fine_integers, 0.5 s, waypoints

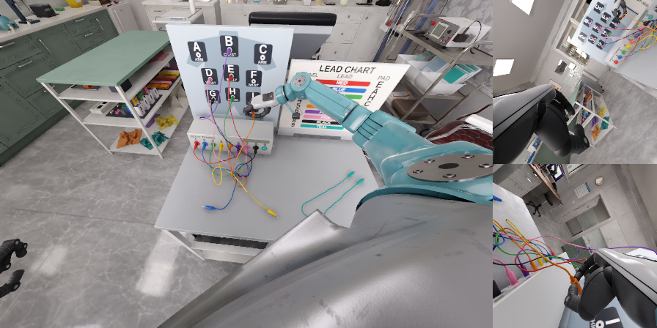R 587 -379 177, 44 12 -89, 41 85 32, 2, tips 17 35 106, 18 58 107, 6 46 62. L 429 338 182, 55 -6 -83, -71 50 -50, 13, tips 18 -27 107, 17 -67 108, 7 -43 74. Base. Head -33 52. Camera 117 -41 598, 51 -34 -79, -55 -84 0
58747,-37949,17734,6826,26247,3247,159,1731,3539,10557,1844,5842,10690,602,4554,6247,42892,33788,18219,-12913,22896,-4612,1259,1786,-2740,10673,1724,-6677,10780,667,-4320,7358,0,0,0,-5809,9079

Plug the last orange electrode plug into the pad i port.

63481,-40579,17934,9344,25282,3020,61,1933,5330,9656,2241,4039,9488,604,4552,6256,42885,33724,18207,-12912,22898,-4625,1246,1782,-2747,10671,1796,-6676,10706,668,-4322,7371,35,44,5,-5653,9079
